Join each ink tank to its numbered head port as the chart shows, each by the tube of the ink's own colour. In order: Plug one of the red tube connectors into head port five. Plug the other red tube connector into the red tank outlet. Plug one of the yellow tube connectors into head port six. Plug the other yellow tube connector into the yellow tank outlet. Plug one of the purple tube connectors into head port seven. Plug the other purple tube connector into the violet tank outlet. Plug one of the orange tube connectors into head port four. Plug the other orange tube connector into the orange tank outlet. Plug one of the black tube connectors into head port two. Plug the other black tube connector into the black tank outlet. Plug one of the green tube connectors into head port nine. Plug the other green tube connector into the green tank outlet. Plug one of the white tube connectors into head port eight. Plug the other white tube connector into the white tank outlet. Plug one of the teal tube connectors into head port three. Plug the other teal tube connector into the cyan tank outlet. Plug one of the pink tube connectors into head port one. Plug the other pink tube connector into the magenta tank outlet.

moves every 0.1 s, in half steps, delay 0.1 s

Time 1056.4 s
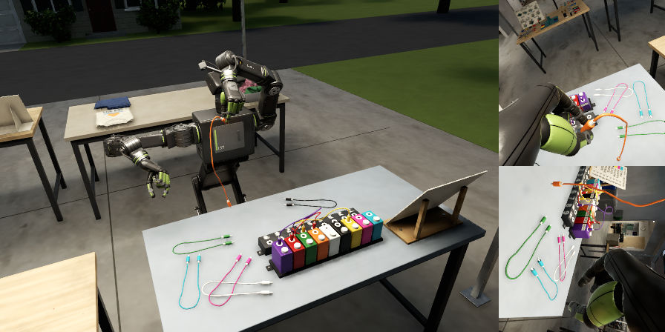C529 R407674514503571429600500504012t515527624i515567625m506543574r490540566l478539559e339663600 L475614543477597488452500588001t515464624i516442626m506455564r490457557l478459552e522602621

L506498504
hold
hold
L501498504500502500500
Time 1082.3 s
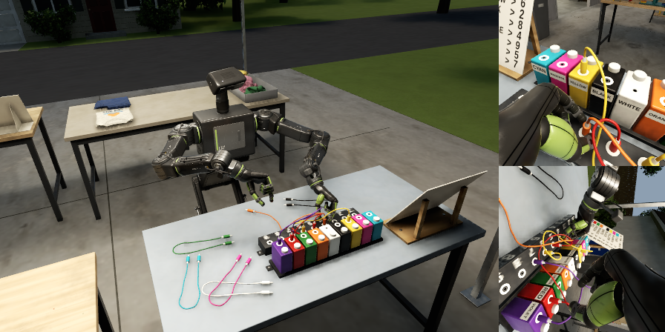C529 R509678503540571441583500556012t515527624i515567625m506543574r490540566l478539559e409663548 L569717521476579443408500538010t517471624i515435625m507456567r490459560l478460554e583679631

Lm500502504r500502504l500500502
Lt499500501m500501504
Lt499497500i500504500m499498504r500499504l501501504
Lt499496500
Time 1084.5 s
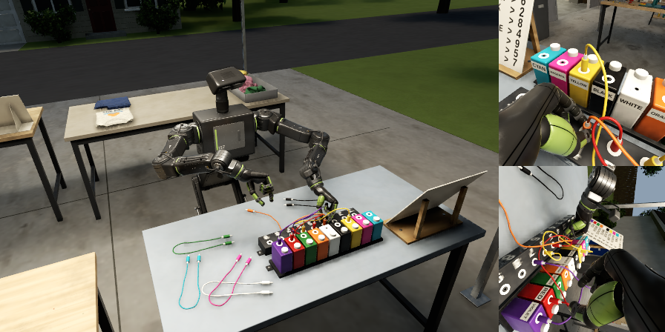C529 R509678503540571441583500556012t515527624i515567625m506543574r490540566l478539559e409663548 L569719521476578442408501538000t516463623i516443625m506455564r490459557l479460552e582681631

L497518503m500499499r500499499l500499499
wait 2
L496508501
L496498501
L496498501
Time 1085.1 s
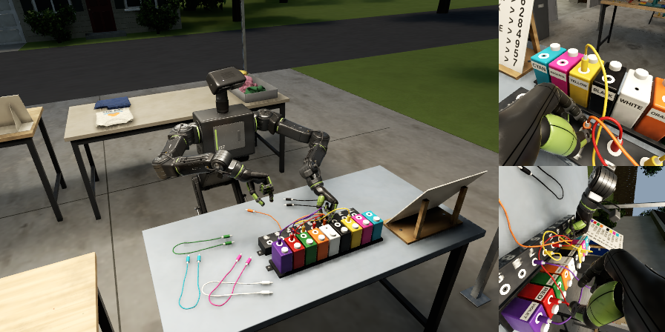C529 R509678503540571441583500556012t515527624i515567625m506543574r490540566l478539559e409663548 L569719521476578442408500538000t516463623i516442625m506455563r490458556l478458551e582681631

hold
hold
R484504504500512500500 Lt502479491i504522490
R471510507500526500500 Lt500501500i500501500
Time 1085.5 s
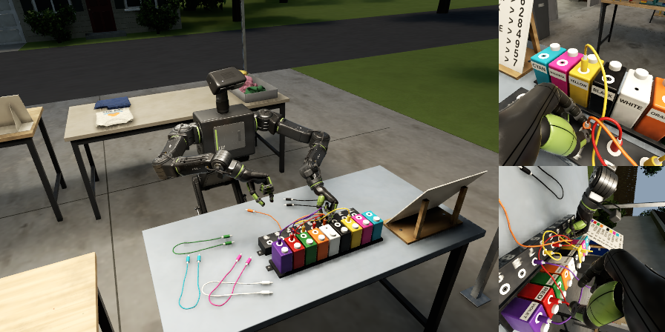C529 R509678503539571441584500555012t515527624i515567625m506543574r490540566l478539559e409663548 L569719521476579443408500538000t515463623i516442625m506455563r490458556l478458551e582681631

R462514508500534500500e455486506 Lt500502500i500498500
R460516509500536500500e460482507 Lt500504500i500496500e499496498
R460516509500536500500 Lt500508500i500493499m500500502r500501502l500501501
R463514510500534500500 L501494502i499493500m500502506r500503503l501503503
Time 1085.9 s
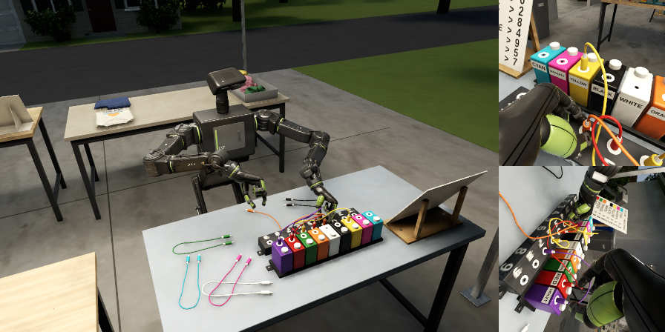C529 R501681504523571433595500532012t515527624i515567625m506543574r490540566l478539559e399661550 L569719521476579443408500538005t515466623i516438625m506455563r490458556l478458551e583680631

R462518508500536500500 L505486513500502500500t500505501i499496500m500501504r500501506l500502505
R462516508500536500500 L508472527499506498500m500501506r500500504
R465514509500536500500 L506462538505508496500i500501500m500499504r500501503l500500502
R462516508501536502500 L502458544513510495500m500499504r500500502l501500502
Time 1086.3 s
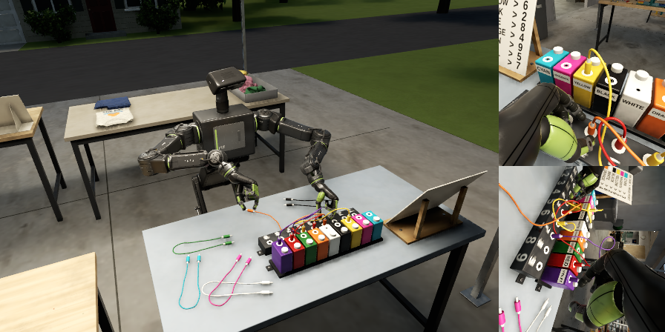C529 R492685505505571430600499506012t515527624i515567625m506543574r490540566l478539559e394660551 L570716525476579444409501541013t515473624i515432625m506456569r490460562l478461556e584679634

R462516506500536500500 L492458548520512490500m500500502r500500502
R463516503500538500500 L483460545525516486500i500501500m500500502r500500502l500500502e509456507
R461516504500538500500e504500499 L480464538527520486500m500500502r500500502l500500502e504458499
R462516506500536500500 L483466528525524486500m500500502r500500502
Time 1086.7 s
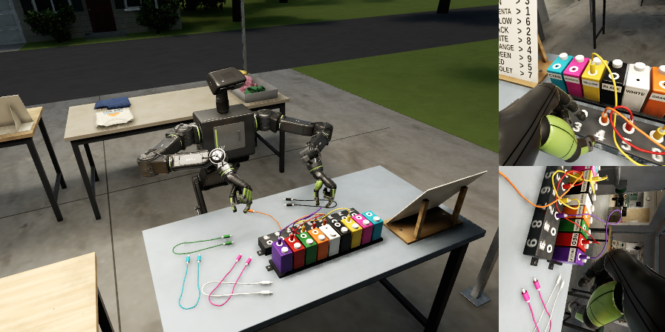C529 R483690506484571431597500478012t515527624i515567625m506543574r490540566l478539559e392662551 L568707535477589459413501550013t515473624i515433625m506456572r490460564l479461558e588671638

R463514505500536500500 L483472513518528487500
R463518505501536502500 L484480504515532488500l500500501
R463516505499536503500 L485482499513532489500
R463514505498536501500 L484484497513532489500
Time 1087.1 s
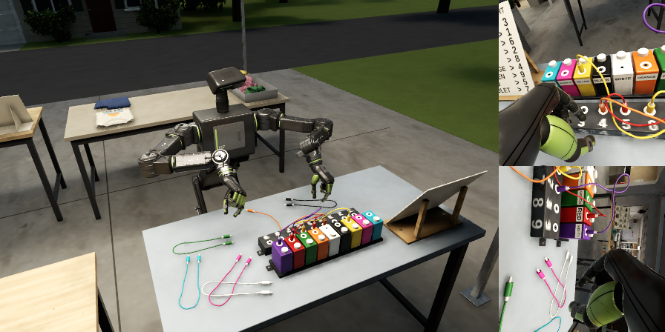C529 R474694507467571438588500452012t515527624i515567625m506543574r490540566l478539559e393662551 L565703538480595477426501568013t515473624i515433625m506456574r490460566l478461559e587666638

R461514504500536500500 L484482497510532488500
R461516504501536502500 L484482497510532488500
R461518504501536502500e513502495 L482482498510532486500
R461516504500536500500 L482484498508534486500
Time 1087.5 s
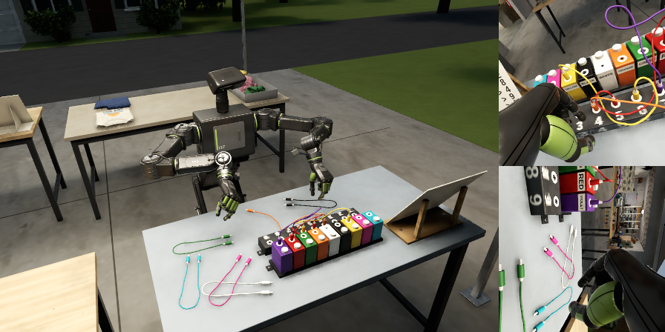C529 R465698508451571450571500430012t515527624i515567625m506543574r490540566l478539559e395664550 L562699538485598490445500584013t515473624i515433625m506456574r490460566l478461560e586663635

R460514502498536501500 L485484499508532486500
R460516502501536502500 L485482499505532485500
R460516502501536502500 L483482500505532485500
R461516504500536500500 L483484500505532485500e495486493
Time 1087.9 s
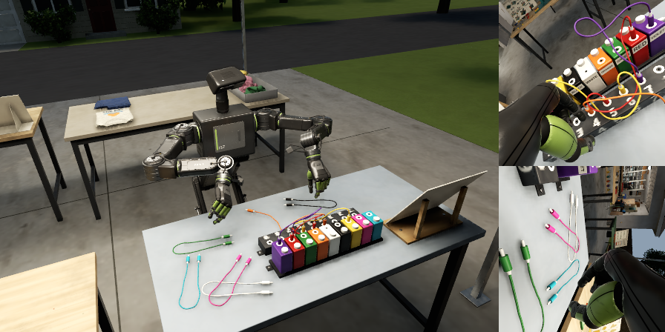C529 R456701509439571465550500413012t515527624i515567625m506543574r490540566l478539559e397665550 L559696537494600498468500595013t515473624i515433625m506456574r490460566l478461560e585661632

R461516504500536500500 L483484500503532484500e495486493
R460516502500536500500 L484484502502532482500e496490495
R458518503501536502500e511500500 L482484503502532482500e493490492
R460514502499536503500e506486498 L481482501501532485500
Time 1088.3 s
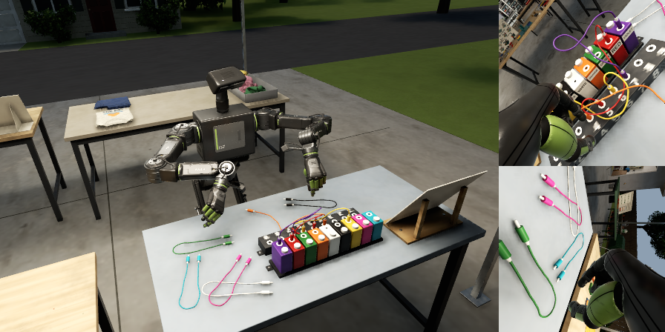C529 R448706510432571483524501403012t515527624i515567625m506543574r490540566l478539559e399668550 L557693537506600500492500600013t515473624i515433625m506456574r490460566l478461560e584658631

R462512501498534501500e506482498 L484484502501532485500
R467512502500530500500e506480498 L485484501498534484500
R479506501500518500500e503488497 L484484502496532484500
Re501496497 L484484504496532484500
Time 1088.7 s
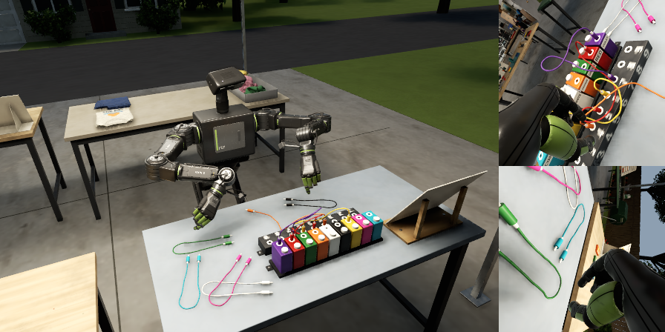C529 R440709510429571500501500400012t515527624i515567625m506543574r490540566l478539559e400665549 L553690537518598496517500599013t515473624i515433625m506456574r490460566l478461560e583656630

L484486504496532484500
L484482504494532485500
L484484504494532485500
L486484503492532486500
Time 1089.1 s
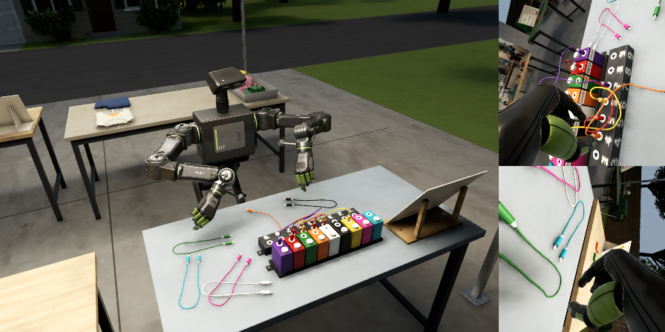C529 R440709510430571500500500400012t515527624i515567625m506543574r490540566l478539559e400664549 L550687537528595488540500591013t515473624i515433625m506456574r490460566l478461560e583655630

L486484503491532486500
L485486506491532486500
L485486506491532486500
L487486505491532486500
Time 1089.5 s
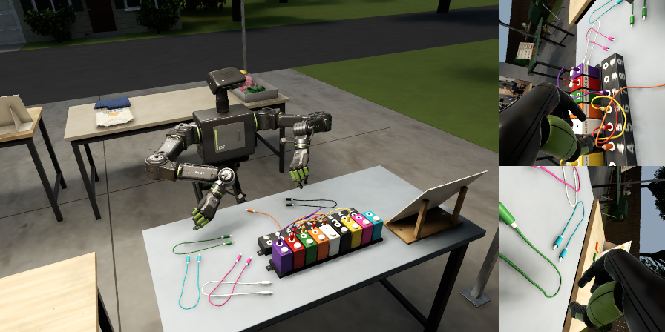C529 R440709510430571500500500400012t515527624i515567625m506543574r490540566l478539559e400664549 L548684537533591474562500579013t515473624i515433625m506456574r490460566l478461560e584655632

L486486503489532489500
L487486505488532490500
L487484505488532490500
L487484505488532490500
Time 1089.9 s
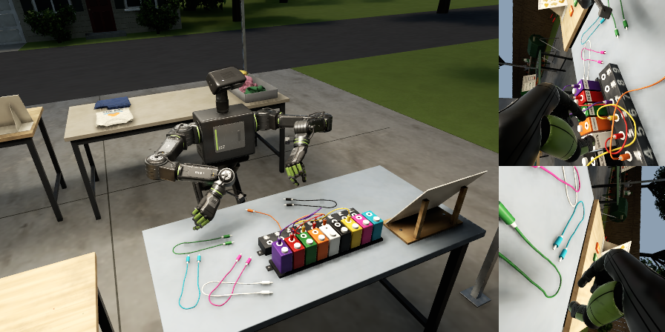C529 R440709510430571500500500400012t515527624i515567625m506543574r490540566l478539559e400664549 L545681537532585458579500561013t515473624i515433625m506456574r490460566l478461560e585657633

L489486504486532492500e507508512
L489486504486532492500e507508512
L489486504485532493500e505512509
L488486502485532495500e505516507
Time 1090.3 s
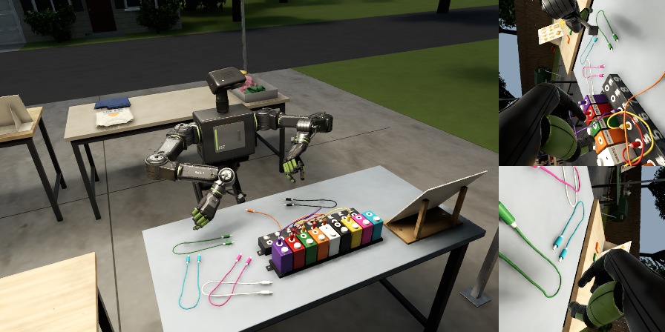C529 R440709510430571500500500400012t515527624i515567625m506543574r490540566l478539559e400664549 L542678537525578442592500540013t515473624i515433625m506456574r490460566l478461560e586658636

L491486504485532495500e501514504
Re500502500 L491488504488528496500
L493492505493516498500
L496490501
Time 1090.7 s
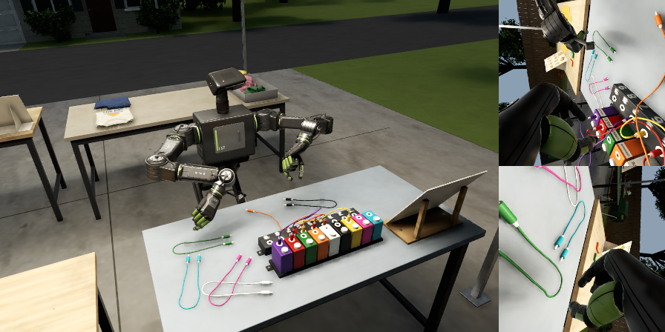C529 R440709510429571500500500400012t515527624i515567625m506543574r490540566l478539559e400664549 L540675537513571431598500519013t515473624i515433625m506456574r490460566l478461560e587661637

hold
hold
hold
hold
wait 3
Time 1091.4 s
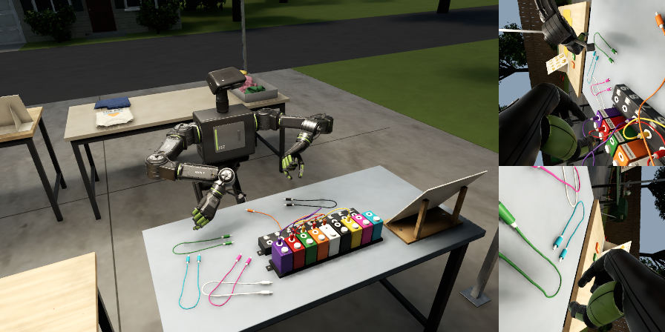C529 R440709510430571500500500400012t515527624i515567625m506543574r490540566l478539559e400664549 L540675537513571430598500518013t515473624i515433625m506456574r490460566l478461560e587661637

B500502499
B499507497
B499516493
R504496505 B499525489
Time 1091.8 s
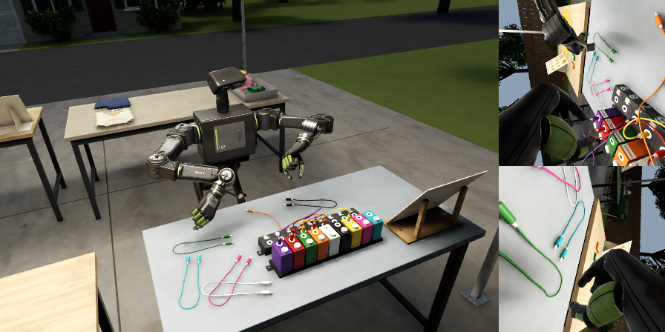C529 R440709511430571501500500400012t515527624i515567625m506543574r490540566l478539559e401664550 L540675537513571431598500518013t515473624i515433625m506456574r490460566l478461560e588661637

B498532486
B497539483
B497546480
B497551477
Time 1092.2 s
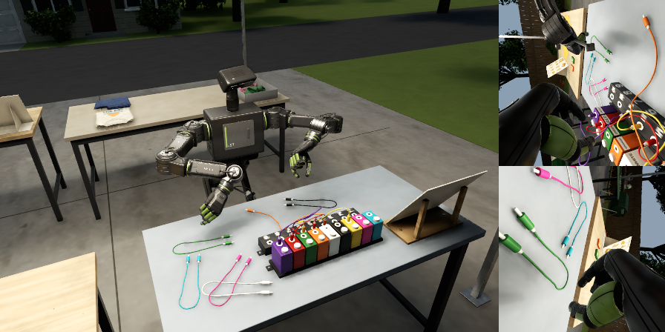C529 R448709519430571504495500400012t515527624i515567625m506543574r490540566l478539559e409664559 L548675540509571430599500513013t515473624i515433625m506456574r490460566l478461560e600661638

B497556475
B497560473
B497564472
B497565472
